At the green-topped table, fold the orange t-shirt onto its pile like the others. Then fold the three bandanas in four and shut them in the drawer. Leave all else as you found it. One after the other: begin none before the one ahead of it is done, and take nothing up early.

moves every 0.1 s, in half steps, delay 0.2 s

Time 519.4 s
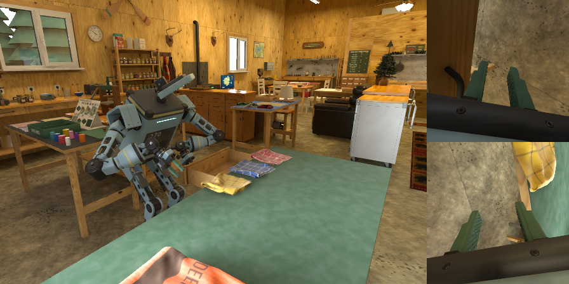C517 R457633553570563467550423460050e348625554 L467680664547580463437560549030e510628716

L498478493517500523500e522466487
L496478493517500523500e519470490
L495478495517500523500e515474495
L498476493518500521500
L498476493518500521500
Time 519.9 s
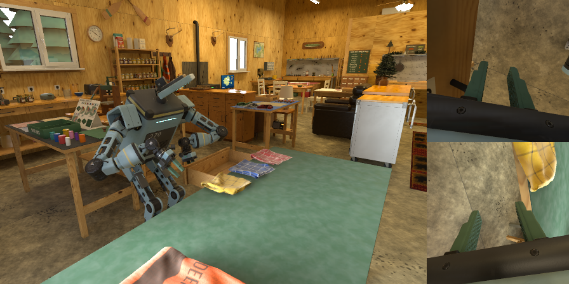C517 R457633553570563467550423460050e348625554 L466676661529593477427537557030e515621714

L497478495517500523500
L499476496515500522503
L502458492511500515500
L509436490
L511426490501500502500
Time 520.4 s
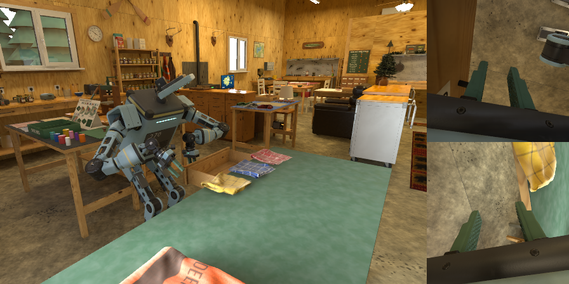C517 R457633553570563467550423460050e348625554 L465669659509599493422512561033e518614713

L513426491
L513426491502500500500e515450481
L515426489502500500505
L533436481499500498500
L556448472496498493504
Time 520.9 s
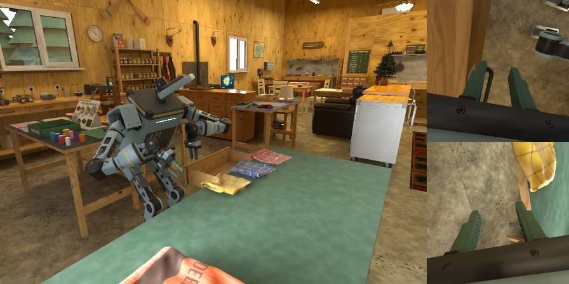C517 R457633553570563467550423460050e348625554 L468650656506600495421507561033e522603709

L570454465492498490500
L572456464492498490503
L572456464492498490500
L572456464492498490503
L572456464490498489500
